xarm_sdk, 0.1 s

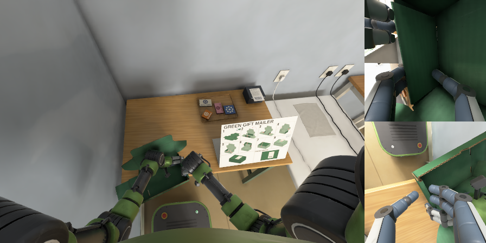R 323 -62 95, 8 35 -93, 0 94 35, 21, tips 0 -22 145, 12 16 145, -12 16 145. L 398 -26 45, 12 -76 -64, -1 65 -76, 27, tips 0 22 145, 12 -22 146, -12 -21 147. Base. Camera 97 -9 1023, 51 -5 -86, -10 -99 0
right.set_servo_cartesian([323.0, -62.4, 94.8, 159.5, 4.5, 178.3])
right.set_gripper_position(139)
right.move_thumb(0.0, -21.9, 145.1)
right.move_index(11.5, 15.7, 145.0)
right.move_middle(-11.5, 15.8, 145.3)
left.set_servo_cartesian([398.3, -25.6, 44.5, -130.0, 4.3, -174.3])
left.set_gripper_position(182)
left.move_thumb(0.0, 22.4, 145.4)
left.move_index(11.5, -22.4, 146.3)
left.move_middle(-11.5, -21.1, 146.7)
base.move(0.0, 0.0, 0.0)

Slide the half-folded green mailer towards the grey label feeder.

right.set_servo_cartesian([327.5, -56.9, 71.2, 165.6, 4.0, 178.8])
right.set_gripper_position(175)
right.move_thumb(0.0, -22.0, 145.1)
right.move_index(11.5, 20.4, 145.9)
right.move_middle(-11.5, 20.5, 146.2)
left.set_servo_cartesian([395.8, -22.4, 38.9, -129.7, 4.5, -174.7])
left.set_gripper_position(81)
left.move_thumb(0.0, 17.7, 144.5)
left.move_index(11.5, 4.5, 137.4)
left.move_middle(-11.5, -21.4, 146.8)
base.move(-0.1, 0.2, 0.0)
